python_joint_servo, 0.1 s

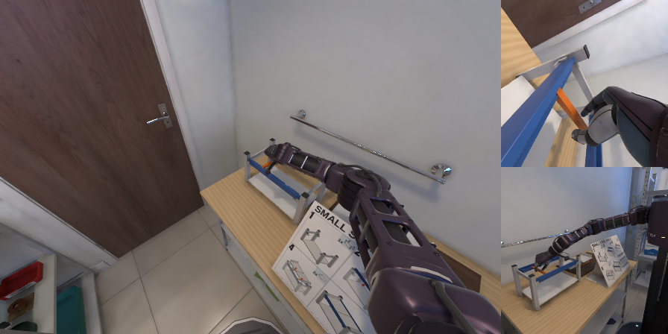R joints 72 34 -85 63 34 -41 25, 704 -231 159, 30 -37 -88, 91 37 16, 15, tips 12 20 105, 13 59 106, 5 36 60, -8 34 53, -18 34 48. Torso joints 735. Base. Camera 134 -18 663, 73 -13 -67, -18 -98 0
arm.servo_j([1.254, 0.599, -1.484, 1.106, 0.597, -0.707, 0.436])
arm.gripper.move(0.015)
arm.move_thumb(0.012, 0.020, 0.105)
arm.move_index(0.013, 0.059, 0.106)
arm.move_middle(0.005, 0.036, 0.060)
arm.move_ring(-0.008, 0.034, 0.053)
arm.move_little(-0.018, 0.034, 0.048)
torso.move(0.735)
base.move(0.000, 0.000, 0.000)

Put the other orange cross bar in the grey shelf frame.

arm.servo_j([1.256, 0.599, -1.484, 1.107, 0.599, -0.709, 0.435])
arm.move_index(0.013, 0.058, 0.106)
arm.move_middle(0.005, 0.036, 0.063)
arm.move_ring(-0.008, 0.034, 0.054)
arm.move_little(-0.018, 0.033, 0.049)
